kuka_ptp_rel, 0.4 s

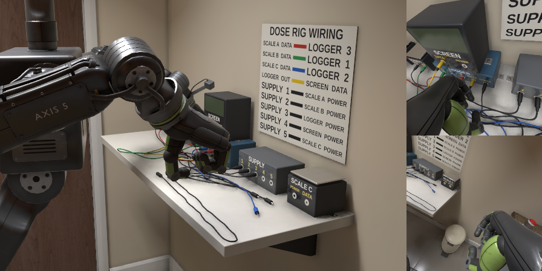R joints 97 118 -75 122 117 -71 -7, 280 -420 262, 0 23 -97, 96 26 6, 10, tips 18 29 106, 17 65 108, 6 43 74, -10 40 66, -21 39 60. L joints 94 73 -106 118 55 -72 118, 469 343 103, 16 -32 -93, -53 -83 19, 10, tips 17 -29 106, 17 -65 108, 6 -43 74, -10 -41 66, -22 -39 60. Torso joints 455. Base. Camera 146 -1071 504, 21 94 -25, 98 -22 1

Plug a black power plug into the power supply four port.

R: PTP_REL {A1 0.03, A2 0.06, A3 -0.55, A4 -0.84, A5 0.26, A6 0.01, A7 -0.98}
R: GRIP(10.2)
L: PTP_REL {A1 0.09, A2 -0.57, A3 0.08, A4 0.28, A5 -0.10, A6 -0.63, A7 0.56}
L: GRIP(10.1)
SET_base({forward 5.0, left -33.6, turn_left 2.22})
